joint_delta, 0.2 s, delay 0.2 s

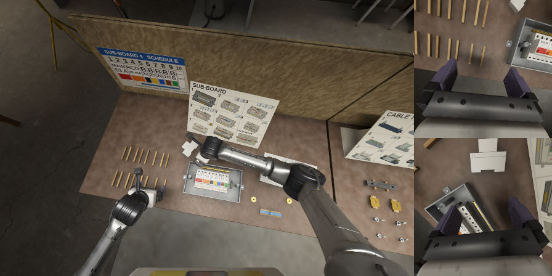R joints 38 17 -77 89 40 -69 8, 427 24 123, 12 25 -96, 88 -48 -2, 94. L joints -29 27 -16 135 5 -74 23, 264 233 174, 42 -6 -90, -13 -99 0, 94. Torso joints 648. Base. Head 0 69. Camera 216 0 891, 36 0 -93, 0 -100 0

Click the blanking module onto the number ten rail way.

R530352516260494514511500 L499500500500501501500500 B500500500
